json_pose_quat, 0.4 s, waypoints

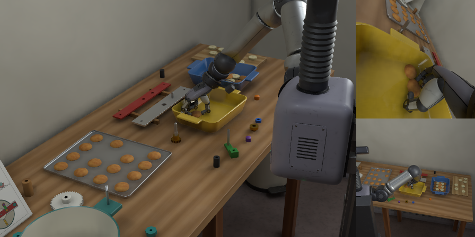R 422 -380 4, 1 0 -100, 90 45 0, 18, tips 13 17 91, 14 60 92, 6 37 57, -8 35 51. Base. Camera 17 1021 822, 27 -83 -49, -95 -30 -3
{"arm": {"position": [0.422, -0.380, 0.004], "rotation": [0.002, 0.527, 0.850, 0.001], "gripper": 0.018, "thumb": [0.013, 0.017, 0.091], "index": [0.014, 0.060, 0.092], "middle": [0.006, 0.037, 0.057], "ring": [-0.008, 0.035, 0.051]}, "base": [0.000, 0.000, 0.000]}

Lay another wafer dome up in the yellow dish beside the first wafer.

{"arm": {"position": [0.421, -0.380, 0.017], "rotation": [-0.001, 0.526, 0.850, 0.003], "gripper": 0.025, "thumb": [0.013, 0.013, 0.091], "index": [0.014, 0.064, 0.092]}}
